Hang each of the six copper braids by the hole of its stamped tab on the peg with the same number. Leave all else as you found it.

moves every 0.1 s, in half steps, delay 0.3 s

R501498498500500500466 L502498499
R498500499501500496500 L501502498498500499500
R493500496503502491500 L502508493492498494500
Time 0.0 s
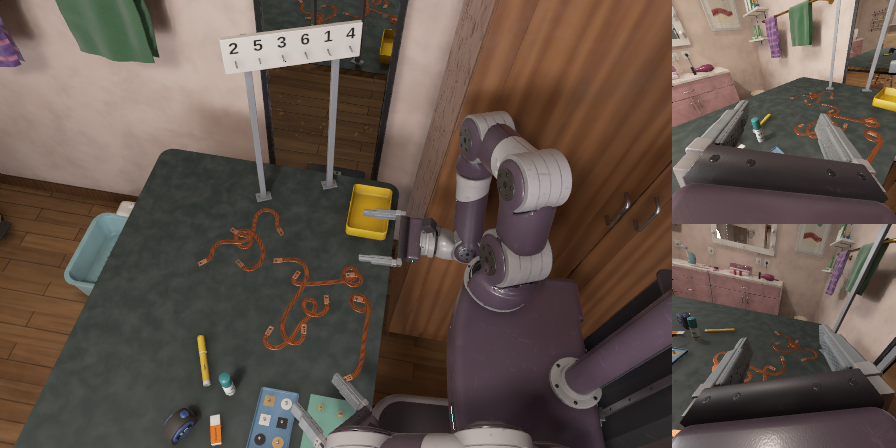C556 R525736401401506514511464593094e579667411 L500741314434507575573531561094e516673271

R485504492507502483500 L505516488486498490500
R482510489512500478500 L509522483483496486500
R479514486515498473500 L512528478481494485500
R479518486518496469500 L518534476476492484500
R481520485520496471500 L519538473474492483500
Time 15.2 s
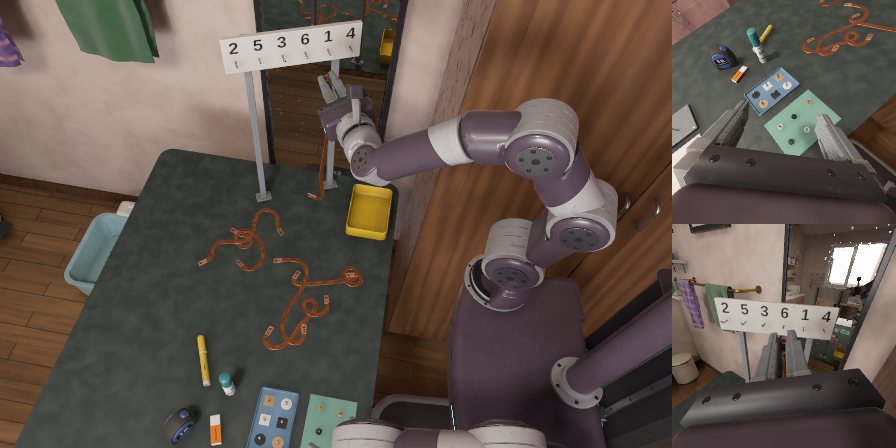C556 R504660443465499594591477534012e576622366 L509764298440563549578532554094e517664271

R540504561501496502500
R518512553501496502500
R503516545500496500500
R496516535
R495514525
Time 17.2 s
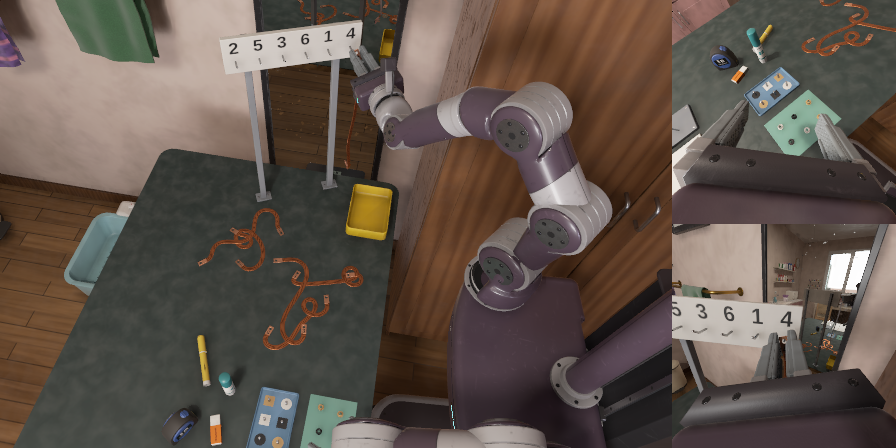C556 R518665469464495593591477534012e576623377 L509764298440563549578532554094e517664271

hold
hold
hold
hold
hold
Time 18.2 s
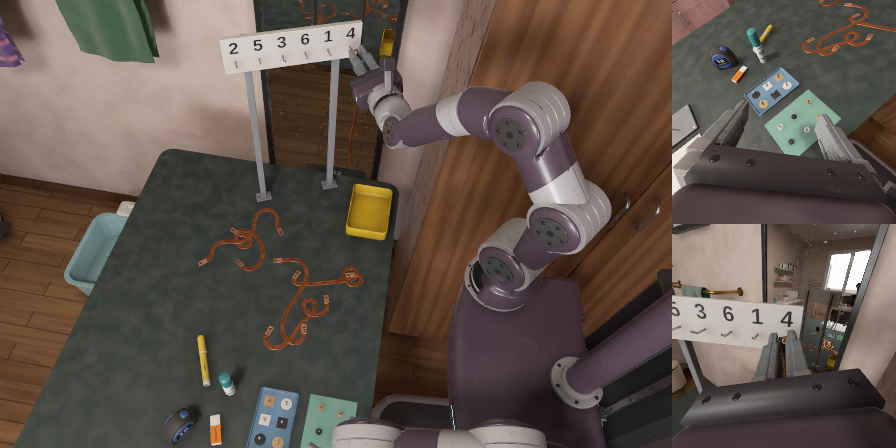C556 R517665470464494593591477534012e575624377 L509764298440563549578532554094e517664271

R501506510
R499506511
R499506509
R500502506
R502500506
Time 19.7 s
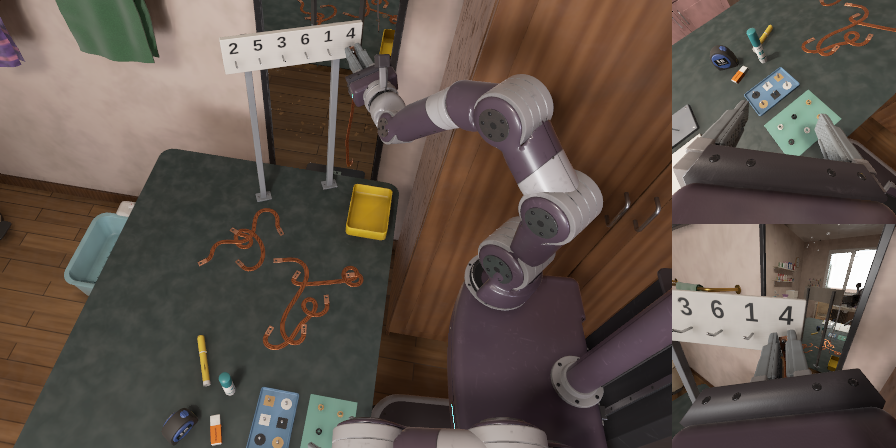C556 R516668476464495593591477534012e571625383 L509764298440563549578532554094e518664271

hold
hold
hold
hold
hold
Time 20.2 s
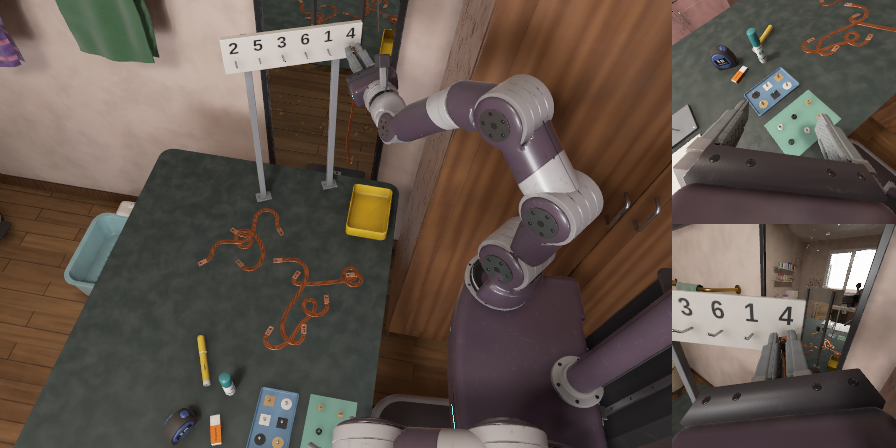C556 R516668476464495593591477534012e571625383 L509764298440563549578532554094e518664271

hold
hold
hold
hold
hold
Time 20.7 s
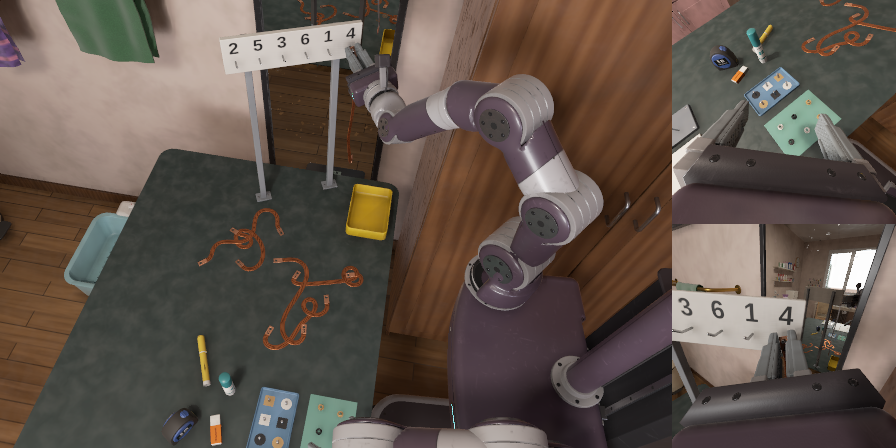C556 R516668476464495593591477534012e571625383 L509764298440563549578532554094e518664271

hold
hold
hold
hold
hold
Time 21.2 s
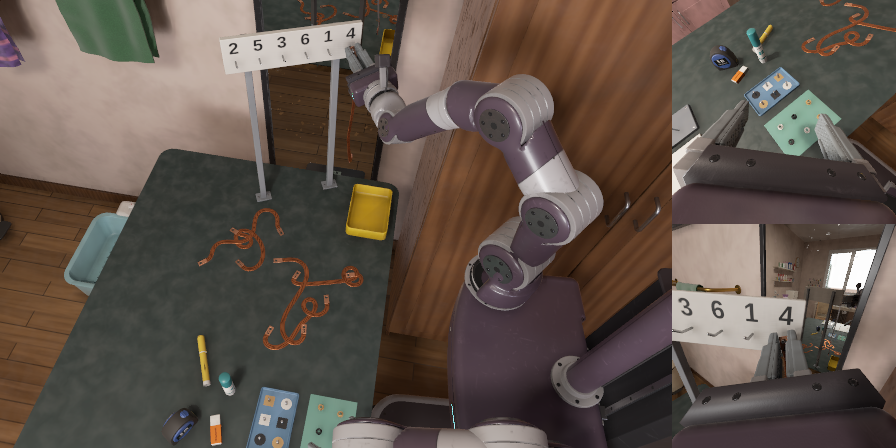C556 R516668476464495593591477534012e571625383 L509764298440563549578532554094e518664271

hold
hold
hold
hold
hold
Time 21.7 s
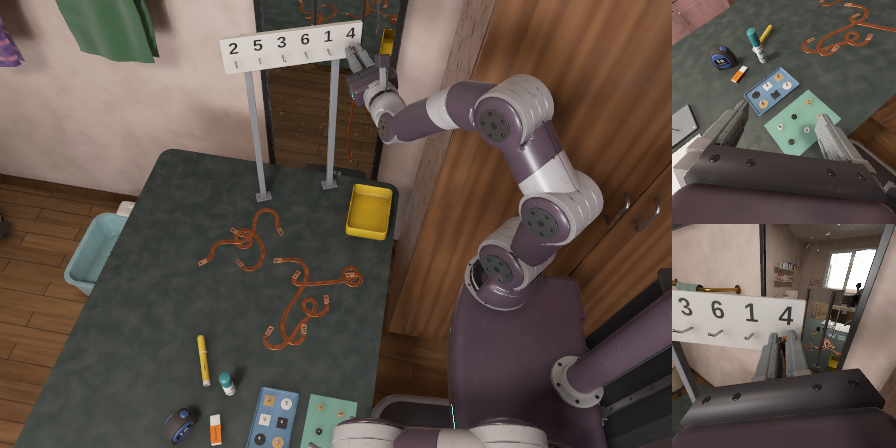C556 R516668476464495593591477534012e571625383 L509764298440563549578532554094e518664271

hold
hold
hold
hold
hold
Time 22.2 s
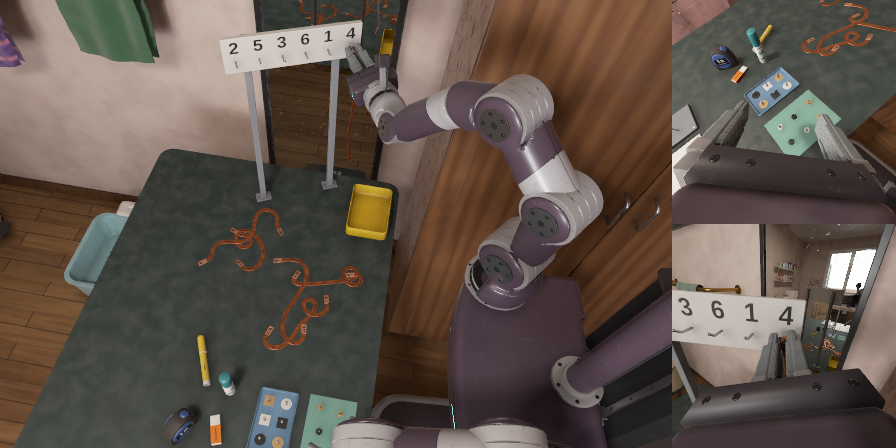C556 R516668476464495593591477534012e571625383 L509764298440563549578532554094e518664271

hold
R503498497500500500514
hold
hold
R504496493
R506494486
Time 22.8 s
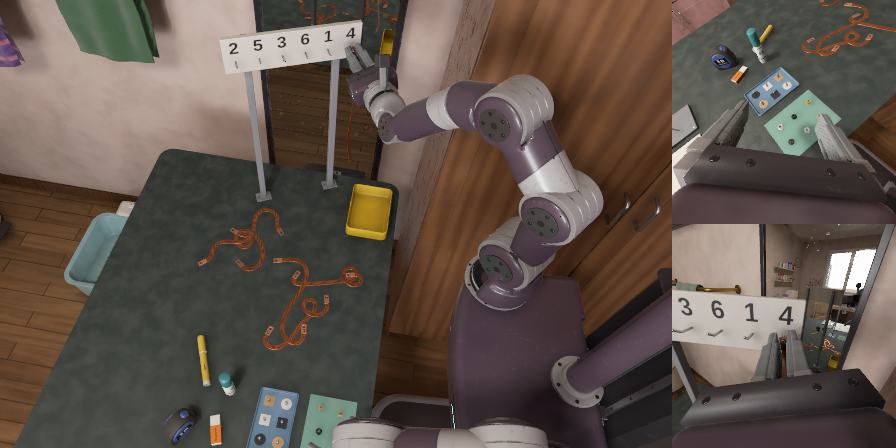C556 R516668476464495593591476534026e571625383 L509764298440563549578532554094e518664271

R508494470
R509494455
R511500440499504502500
R509506428495508506520
R507520419491512505500
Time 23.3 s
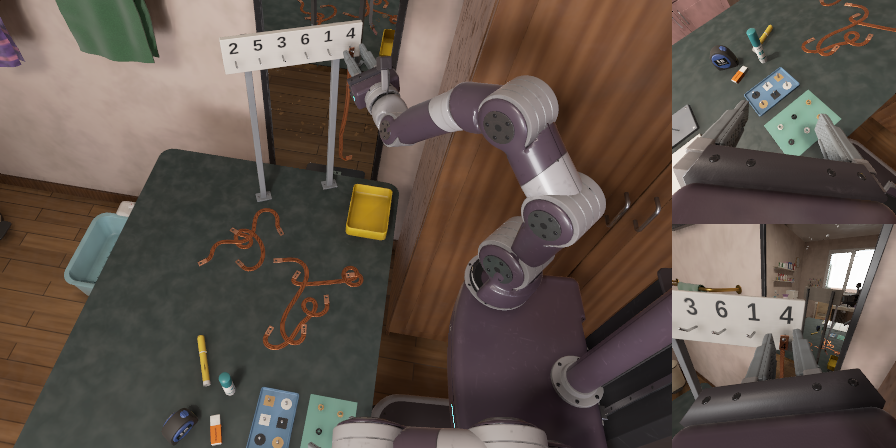C556 R517668474464495593591476534026e573624380 L509764298440563549578532554094e518664271

R502536411486514502500
R495552414482512501500
R488562420480510502500
R483568424477508501500
R480572427475506499500
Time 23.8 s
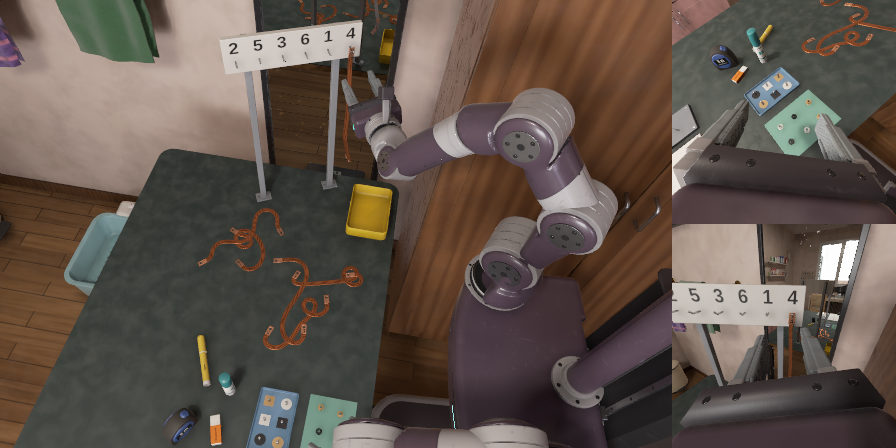C556 R518671455470498595594481529046e575622371 L509764298440563549578532554094e518664271

R478572427475504499500
R477574425474502497500
R479574425474502497500
R479574425476502497500
R480574427477502499500
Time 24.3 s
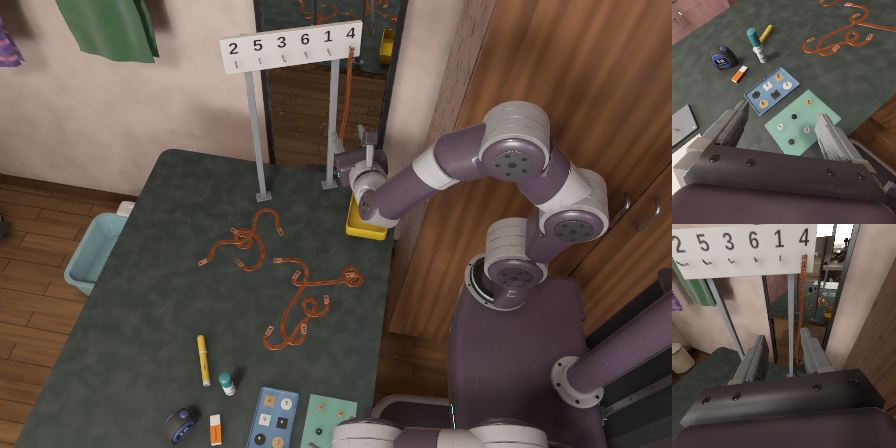C556 R513691431477520595596488525046e567624366 L509764298440563549578532554094e518664271

R481576424475504499500
R484574426474504497500
R484574426477504499500
R485576425477504499500
R486578427477504499500
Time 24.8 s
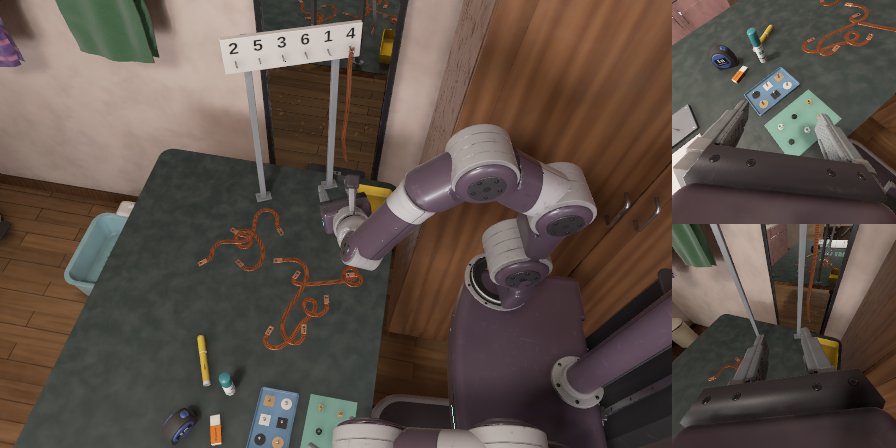C556 R507709413480539590596491525046e556630360 L509764298440563549578532554094e518664271

R485578429477506501500
R483580430477508501500
R483580430477508501500
R483582432477510501500
R483586436478512503500
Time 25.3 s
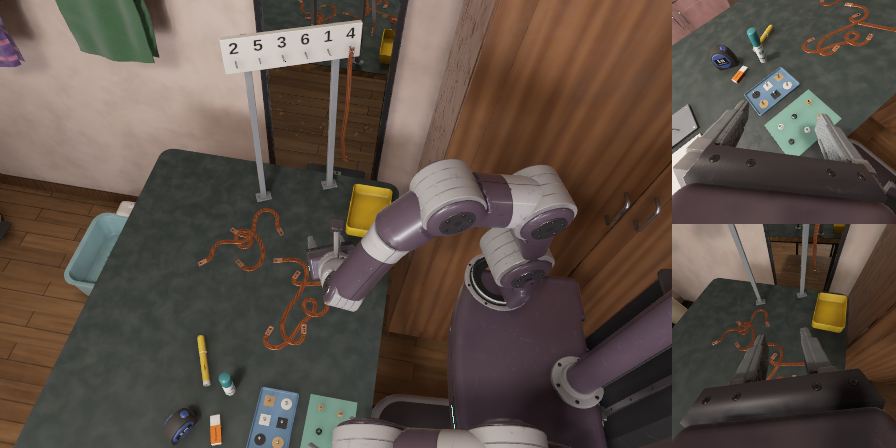C556 R503730393484557581597495522046e545639351 L509764298440563549578532554094e518664271

R482586441478512503500
R483588445480512502500
R482592449480512502500
R485590458482512501500
R488580474485512500500
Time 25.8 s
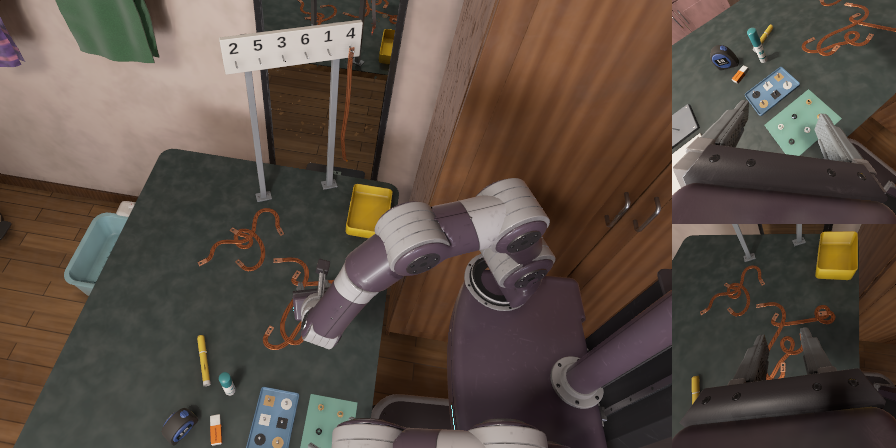C556 R497755373492572569599500512046e534653343 L509764298440563549578532554094e518664271

R492566488487510500500
R495550497492508500500
R498534501494504500500
R501518502
R501506502498500501500
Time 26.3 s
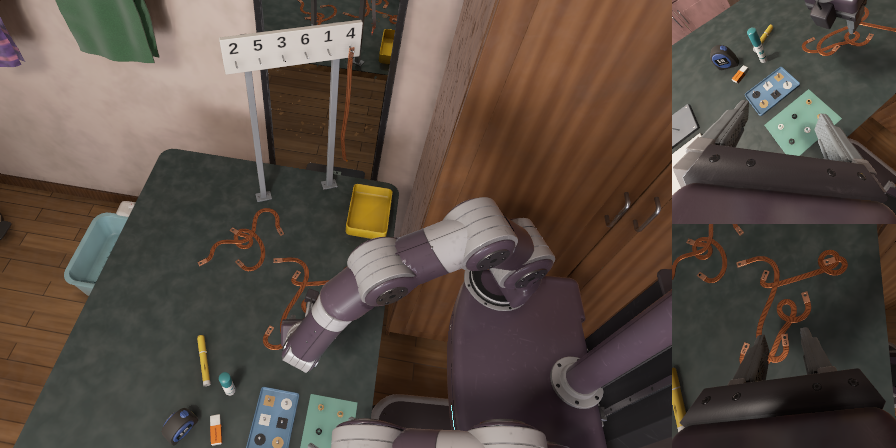C556 R493777364500580559600500500046e525670340 L509764298440563549578532554094e518664271

hold
hold
hold
hold
hold
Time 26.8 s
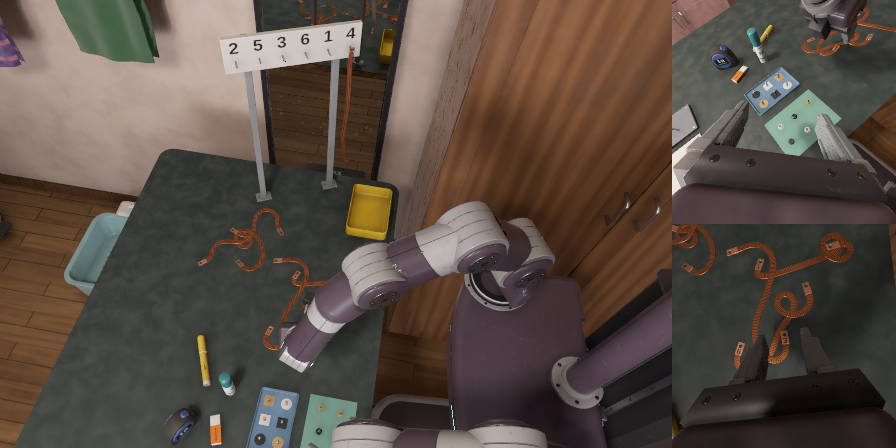C556 R492783364501582557600500498046e524674341 L509764298440563549578532554094e518664271

R501500504
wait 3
R501510502500500500476
R501522504500498500500
R500526506
R500526506500496500500
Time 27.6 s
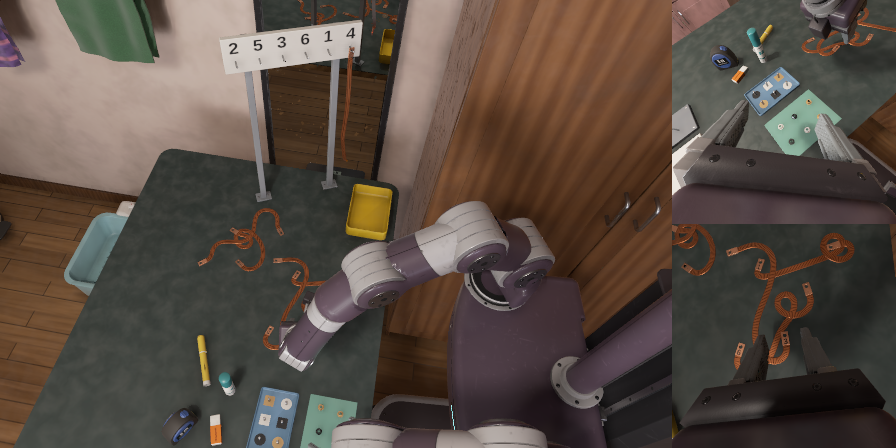C556 R492783365501582557600500498046e524675341 L509764298440563549578532554094e518664271

R501524510
R502520512
R502514508
R501510504
R502506499
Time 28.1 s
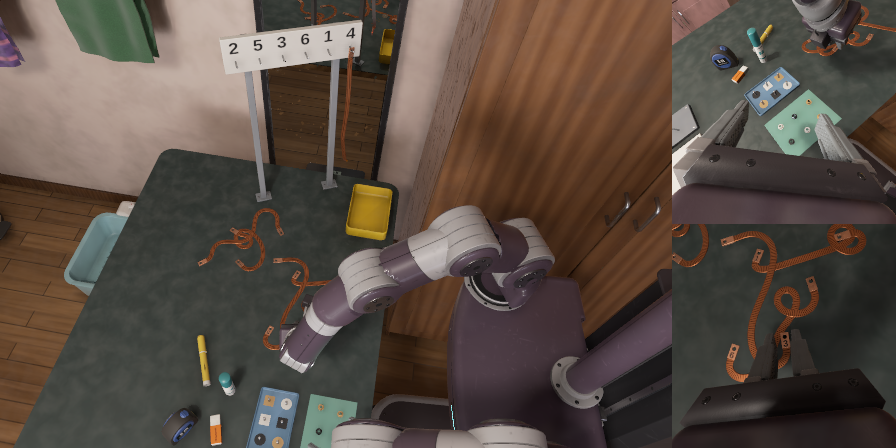C556 R492790367500582557600499500022e522681342 L509764298440563549578532554094e518664271

R502504499
hold
hold
R502500501500500500478
R502498501
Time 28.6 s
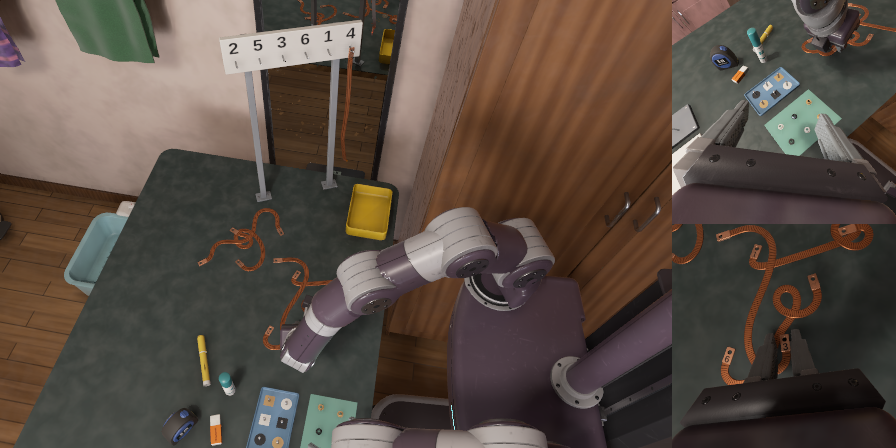C556 R492793367500582557600500500022e522683342 L509764298440563549578532554094e518664271

hold
hold
L502498501
hold
hold
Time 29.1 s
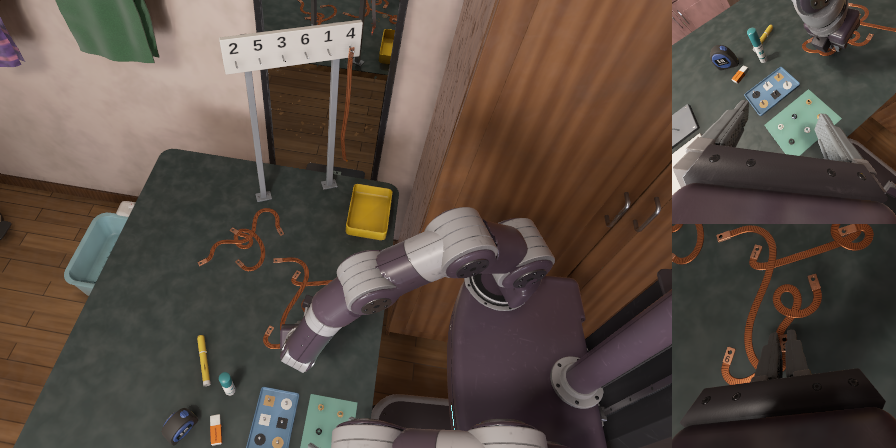C556 R492793367500582558600500500012e522683342 L509764298440563549578532554094e518664271

hold
R502488499
R502474501
R501456502502500501500
R499442502506498500500
R499424504513496500500
R500408508517496501500
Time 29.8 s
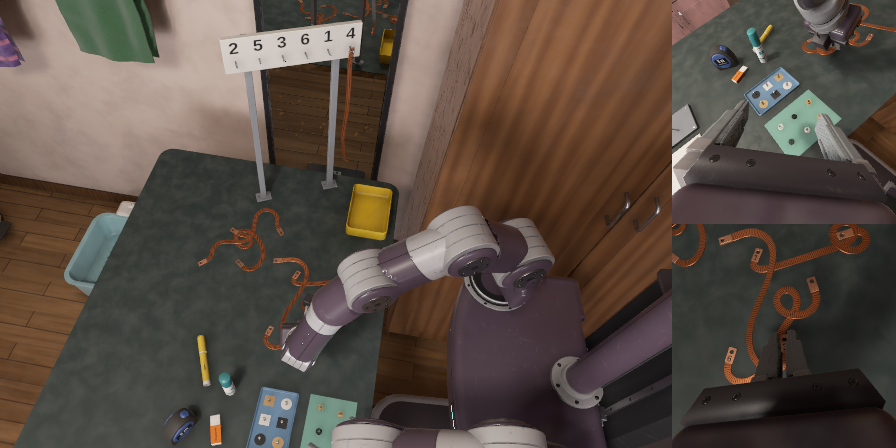C556 R492790367500582557600500500012e522681342 L509764298440563549578532554094e518664271

R500398513521494502500
R499390517523492501500
R499386523523492501500
R500388527525494501500
R499386532526494503500
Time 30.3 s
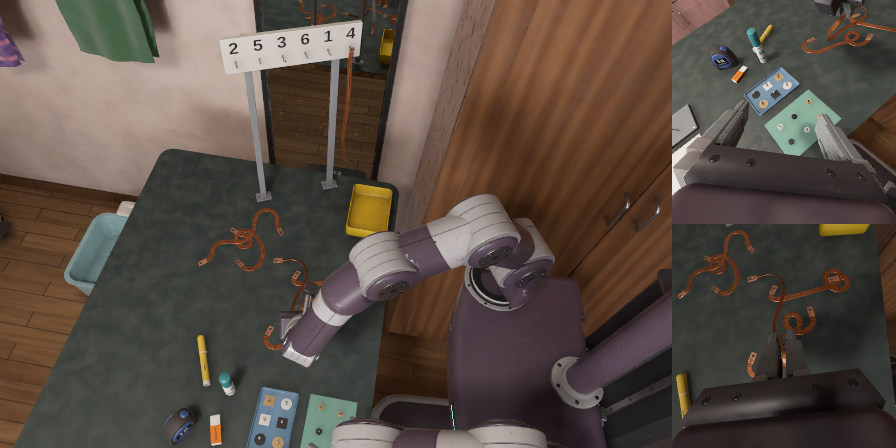C556 R492769369496575566600501505012e527665341 L509764298440563549578532554094e518664271

R498388536524494503500
R500390542524494503500
R499392546526496504500
R499394551525496505500
R498396555525496505500
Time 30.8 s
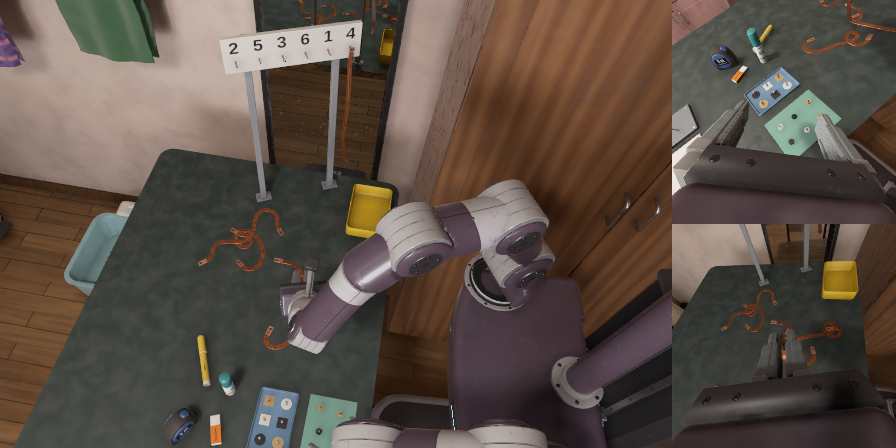C556 R491741376490561579599502512012e536648343 L509764298440563549578532554094e518664271

R497402557525498505500
R499438538518500503500
R502478512
hold
hold
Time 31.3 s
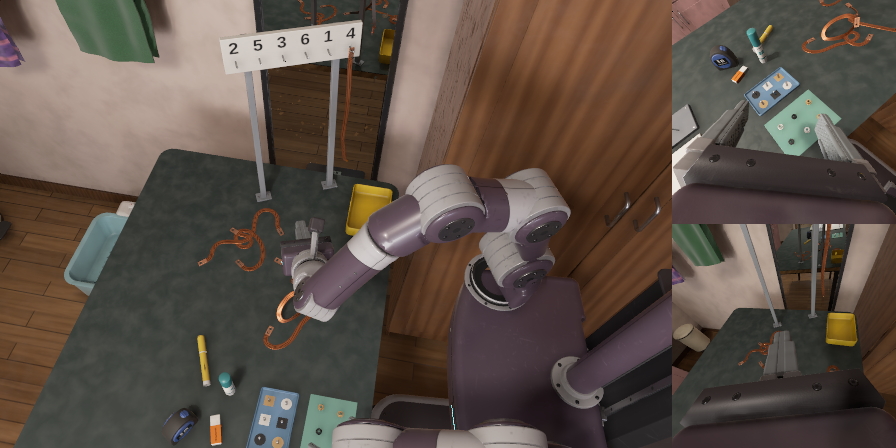C556 R491713389484542589599502517000e545636349 L509764298440563549578532554094e518664271

hold
hold
R508518498498494499540
R511542496493488496540
R511562495490484495540
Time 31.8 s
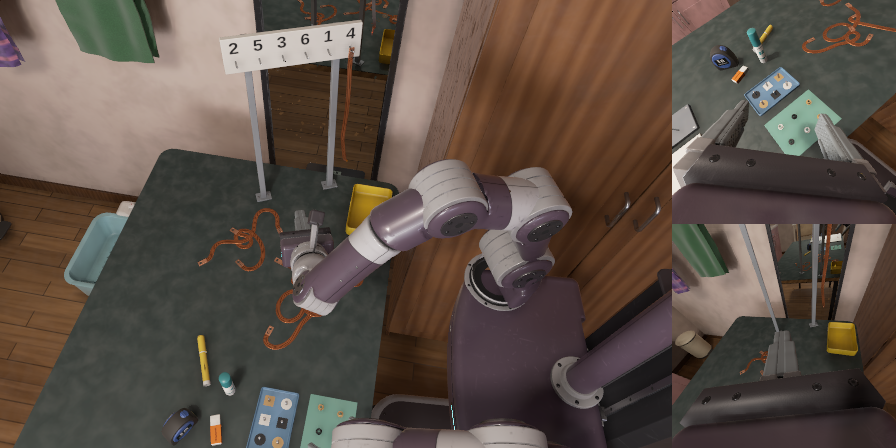C556 R490708392484537591599502516000e545635350 L509764298440563549578532554094e518664271

R512578492489478491515
R511592488486474488500
R513604488481472485500
R513606488479472486500
R513608488479474486500
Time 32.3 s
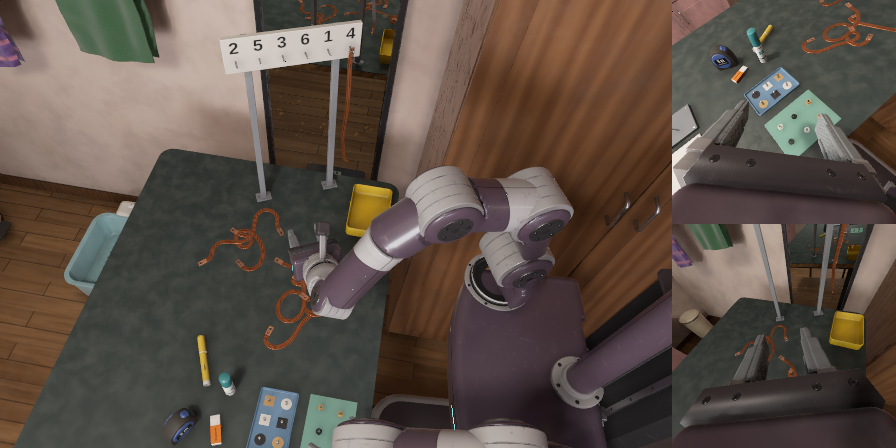C556 R492723390473545585595498531046e544638350 L509764298440563549578532554094e518664271

R510608491478476484500
R508608491478476482500
R506606494476474482500
R501600498474474485500
R498588501478476488500
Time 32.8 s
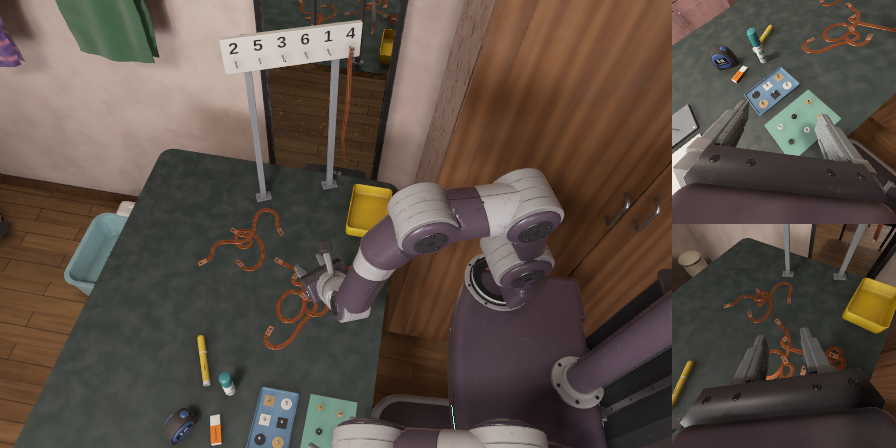C556 R494753388463564568584493553046e539650351 L509764298440563549578532554094e518664271

R495574504481478491500
R494556506484482496500
R494540508487488500500
R495522506490494503500
R497510503495496504500
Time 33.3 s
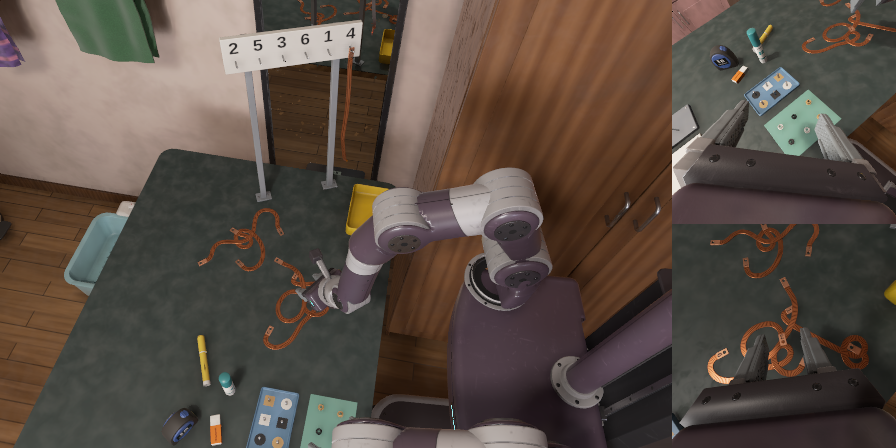C556 R494778388459579546570495571046e534664360 L509764298440563549578532554094e518664271

hold
hold
R500498500
hold
R500500500500500500476
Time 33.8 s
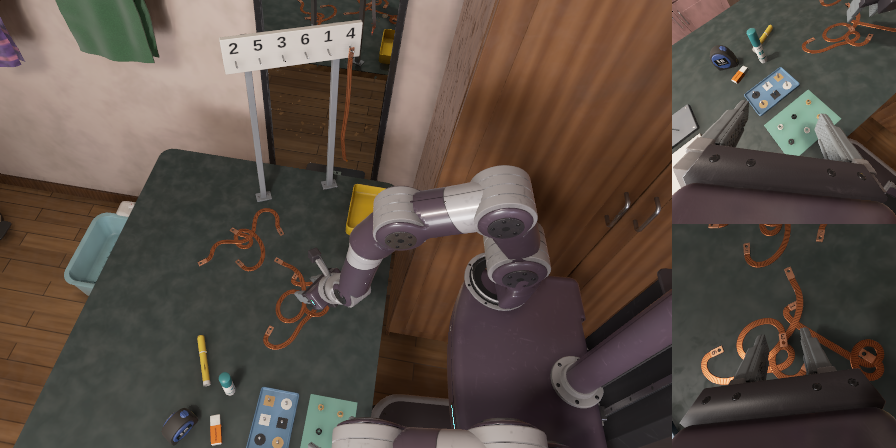C556 R493783389456581539567500575046e535669365 L509764298440563549578532554094e518664271

R496510501
R492522502498498501500
R490528503
R490526503501498502500
R491522505
R494520506
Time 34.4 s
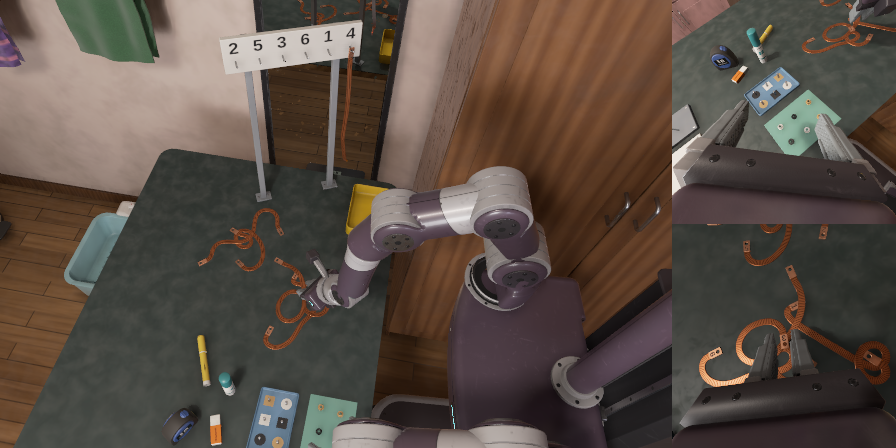C556 R491786389456581539566500575022e534672365 L509764298440563549578532554094e518664271

R495514504
R500510500
R502506499
R502506499
hold
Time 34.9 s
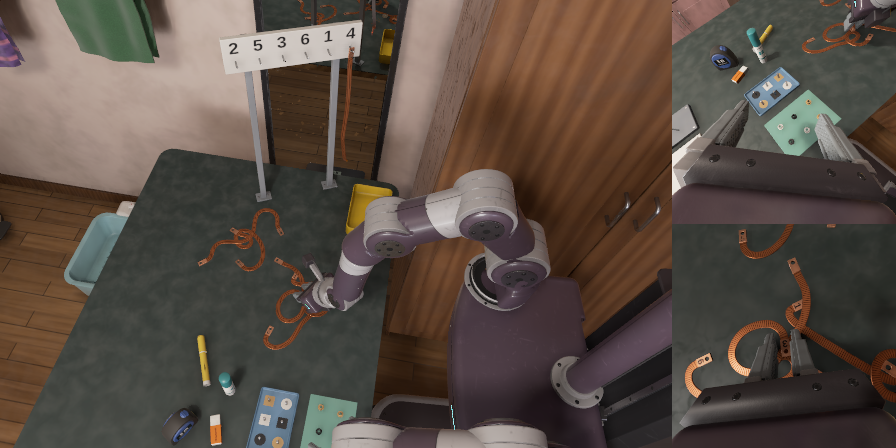C556 R489793391456581539566500575022e532679367 L509764298440563549578532554094e518664271

hold
R504502499
R504498499499498498479
R504496499
hold
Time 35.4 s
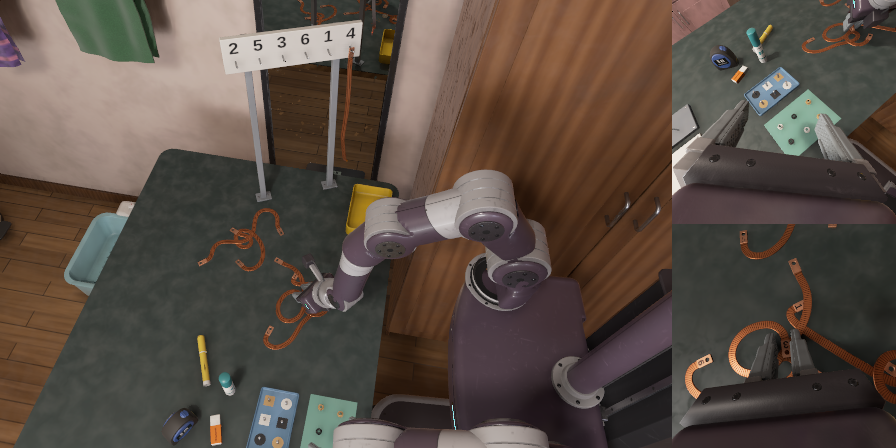C556 R488793391455580539566501575021e532679367 L509764298440563549578532554094e518664271

hold
hold
R500498500
hold
hold
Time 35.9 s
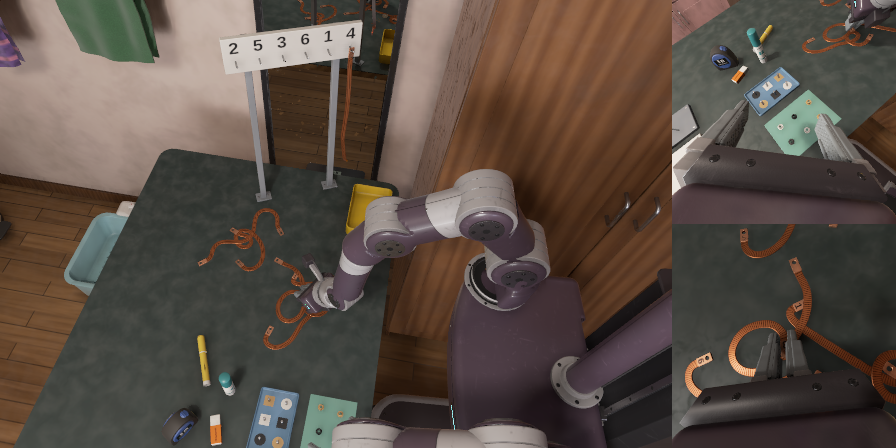C556 R489792391455581538565500576012e532678367 L509764298440563549578532554094e518664271

hold
R502486499e510492499
R502474499e518482497
R502460499502496493500
R500446500506492486500
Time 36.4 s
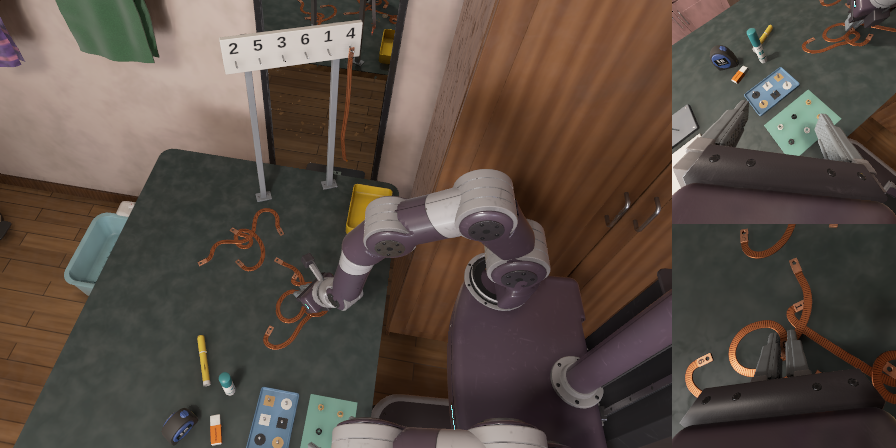C556 R489792391455581538565500576012e532678367 L509764298440563549578532554094e518664271

R498434499507486483500
R497430497507480481500
R498428499505472482500
R500426500503468482500
R502426506502466485500
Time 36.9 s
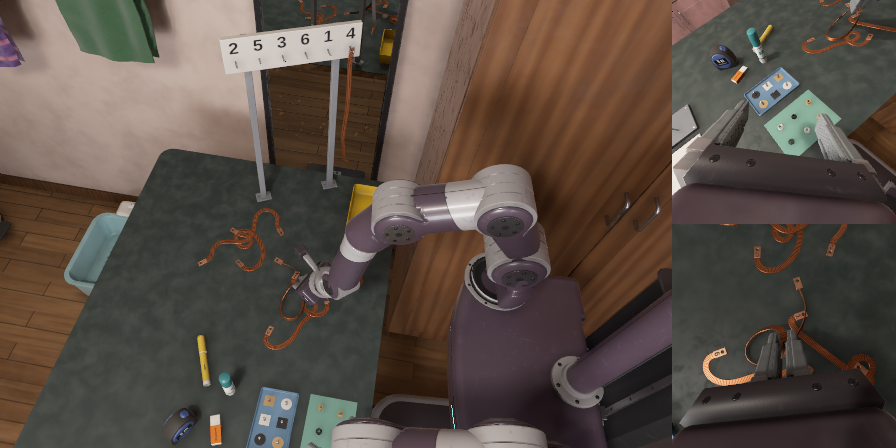C556 R488780390459583538560493580012e534666366 L509764298440563549578532554094e517664271

R499426511501464489500
R498424513498464494500
R498422513499464496500
R496420516500462500500
R495420518501462504500
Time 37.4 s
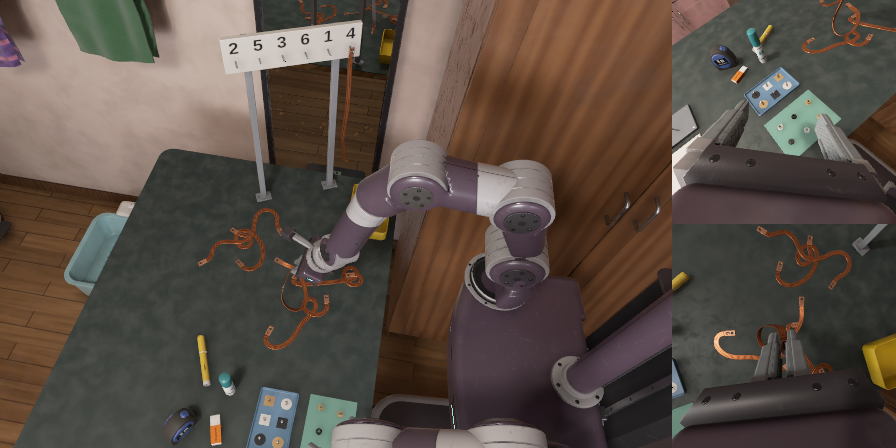C556 R488760391461587529532483593012e539647370 L509764298440563549578532554094e517664271

R496420520502464506500
R496418522504464505500
R498416521506462506500
R499416523509464508500e552480499
R499416525511466507500
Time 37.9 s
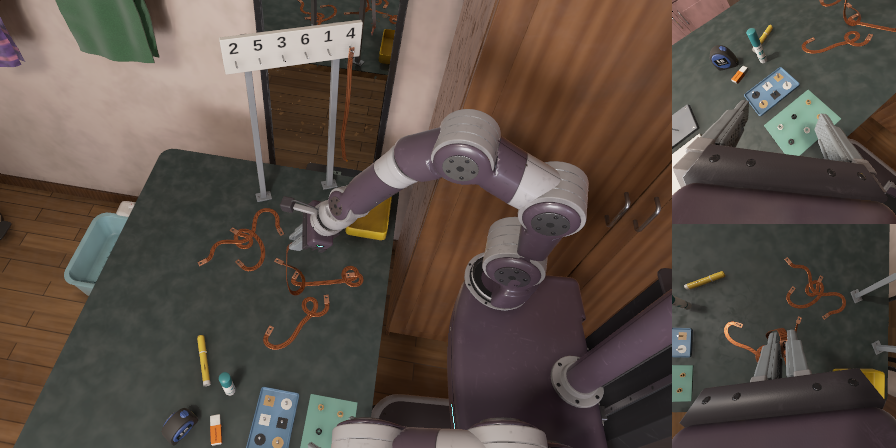C556 R486737396451586514495482598012e555634373 L509764298440563549578532554094e517664271

R499416525512466507500
R502416527516466504500
R505418530518468503500
R506422534521468502500
R505422536523470499500
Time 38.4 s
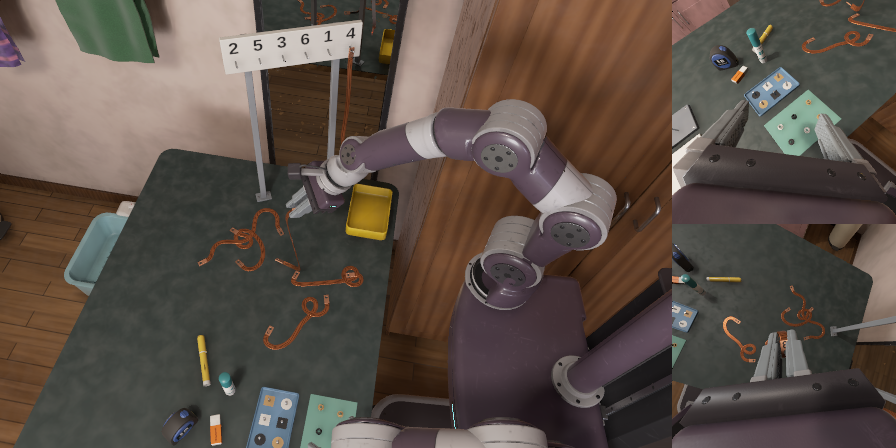C556 R486716402444582505468472590012e569629373 L509764298440563549578532554094e517664271

R503426537524472497500
R502430541526474496500
R501430544528478496500
R501432546530480495500
R499436546532480494500
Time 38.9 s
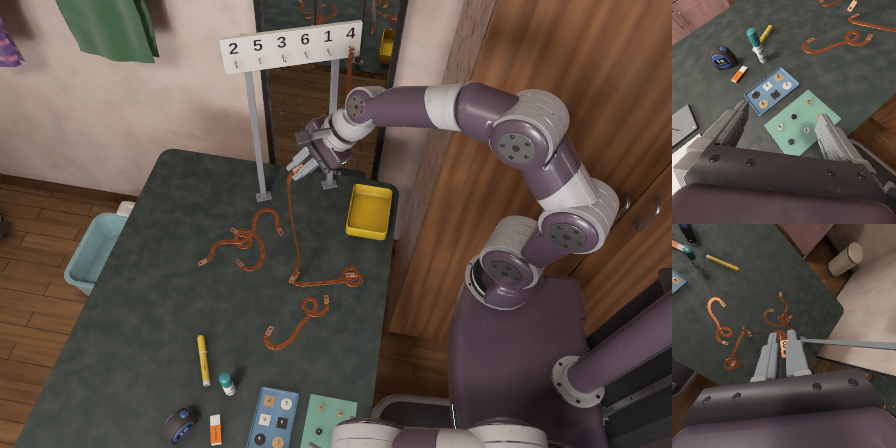C556 R487693412442582505442454567012e574623372 L509764298440563549578532554094e517664271

R498440549531482493500
R494444550533484492500
R492448550533484492500
R492452550533486490500
R492456550534486489500
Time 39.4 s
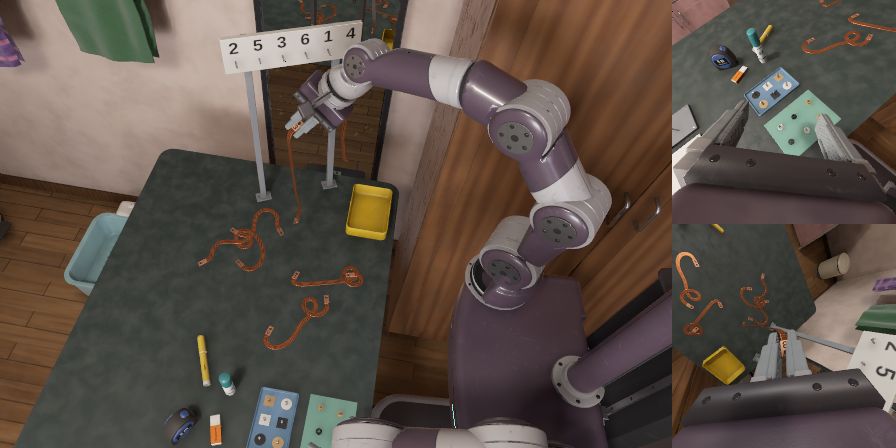C556 R486676426446582518428443540012e573620374 L509764298440563549578532554094e517664271

R492464550534486488500
R492472555531486486500
R494482554526488484500
R495492552521490485500
R492502550515494489500
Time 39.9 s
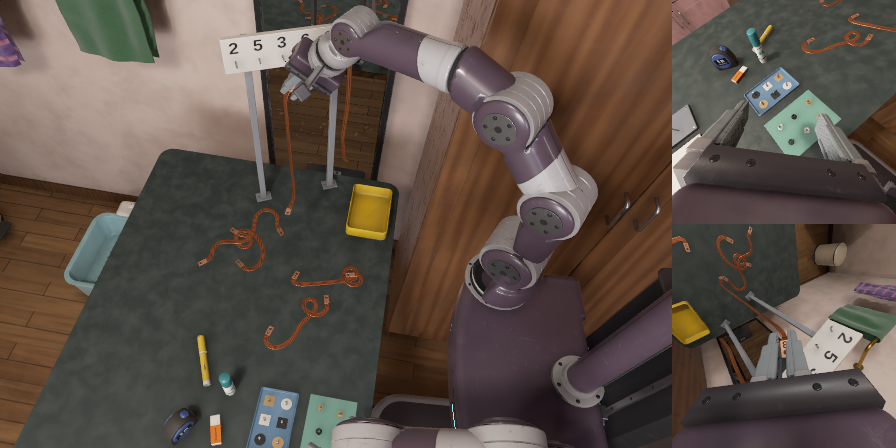C556 R484665438450580534419444514012e568620377 L509764298440563549578532554094e517664271

R491510545510498491500
R492514536
R495514525
R497510518
R499506511
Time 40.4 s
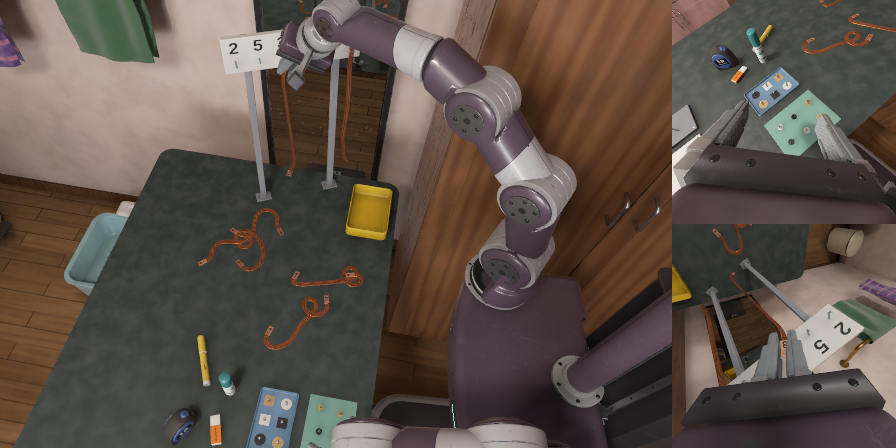C556 R481665454458580544411455498012e560624385 L509764299440563549578532554094e517664271

R499504504
hold
hold
hold
hold
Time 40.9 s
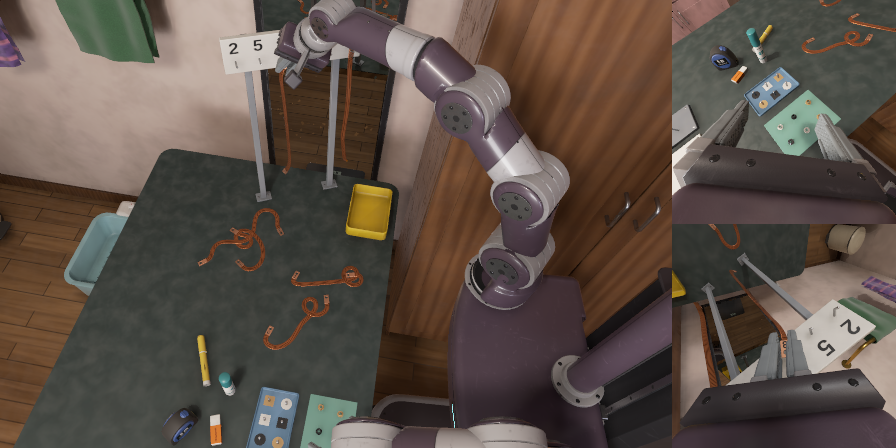C556 R480668458458579544411454498012e557626388 L509764299440563549578532554094e517664271

hold
R503496497
R505496494
hold
hold
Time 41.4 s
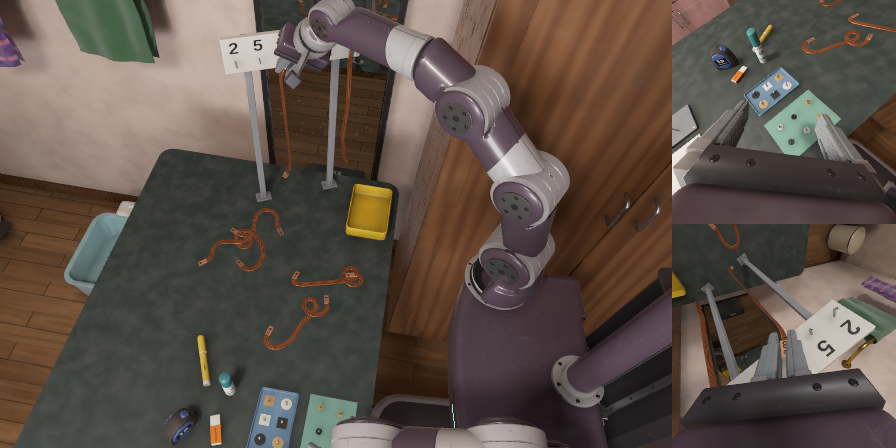C556 R480668458458579544411454498012e557626388 L509764299440563549578532554094e517664271

hold
hold
hold
hold
hold
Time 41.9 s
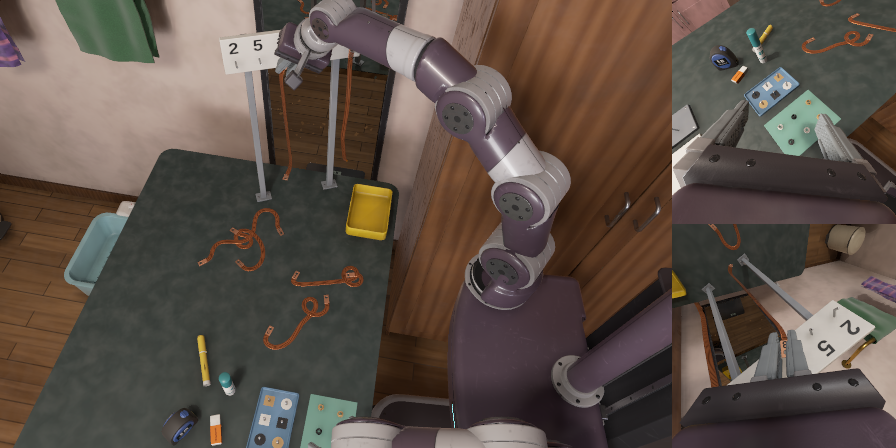C556 R480668457458579544411454498012e558626388 L509764299440563549578532554094e517664271

hold
hold
hold
hold
R498502507
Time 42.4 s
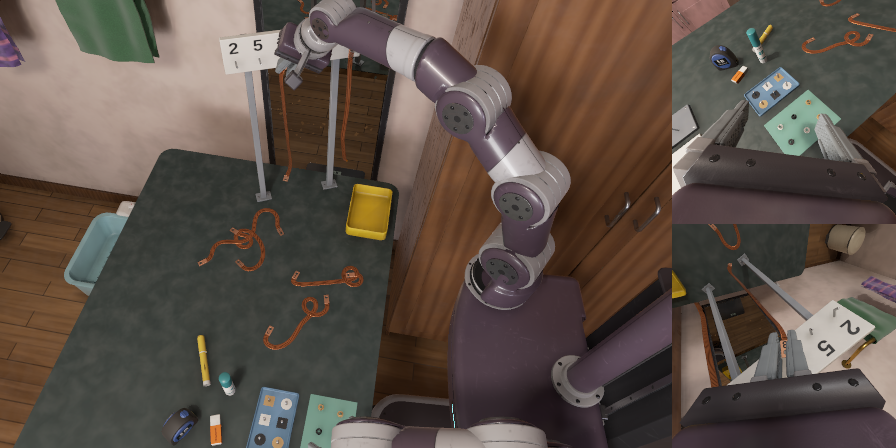C556 R480668457458579544411454498012e558626388 L509764299440563549578532554094e517664271

R494508514
R496510514
R499506509
R500504508
R499504511
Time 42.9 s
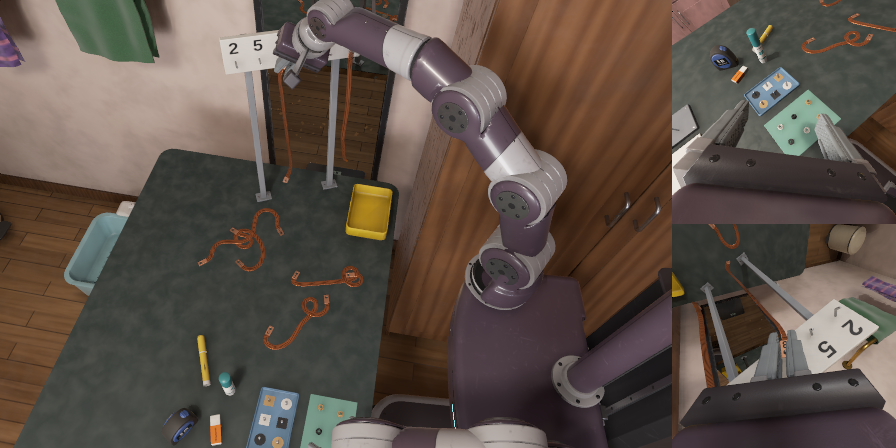C556 R479669460458580544411454498012e556627389 L509764298440563549578532554094e517664271

R499506511
R499504511
R499502509
R500498506
hold
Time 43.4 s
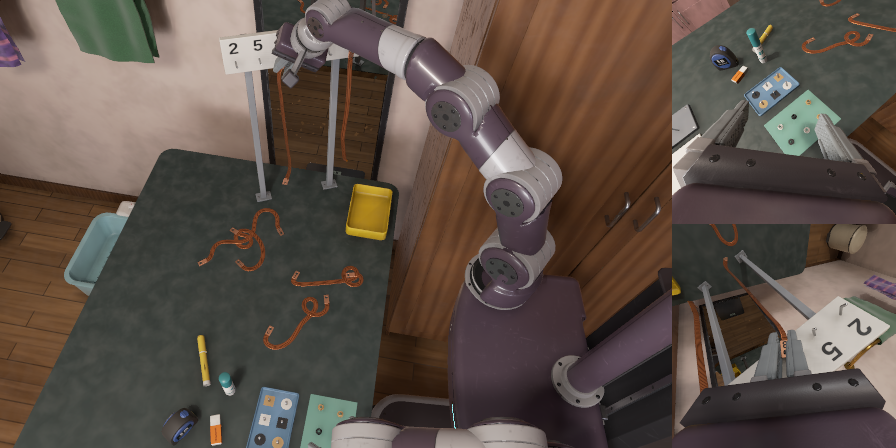C556 R478672463458580544411454498012e555629392 L509764298440563549578532554094e517664271

hold
hold
hold
hold
hold
